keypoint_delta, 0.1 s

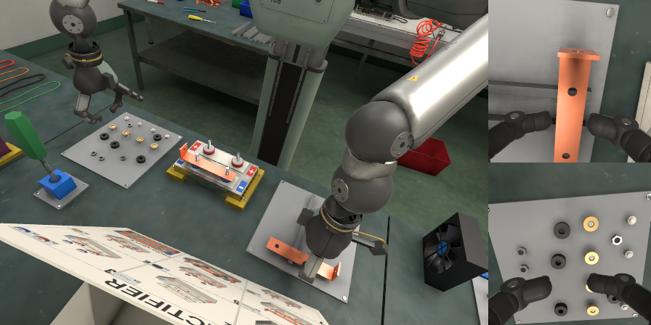R -308 429 540, 0 100 0, 43 0 90, 30, tips 0 -25 129, 23 102 129, 0 23 131, -23 101 130. L 192 481 214, 0 100 -1, -43 -1 -90, 30, tips 0 25 129, 23 -102 129, 0 -23 131, -23 -101 131. Base. Camera 517, 9 72 69, 99 -12 0

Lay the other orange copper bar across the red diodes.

R500500500502500504498500496t500500499i500500500m500500500r500502499 L500504500t500500500i500500500m500501500r500498499 B500500500
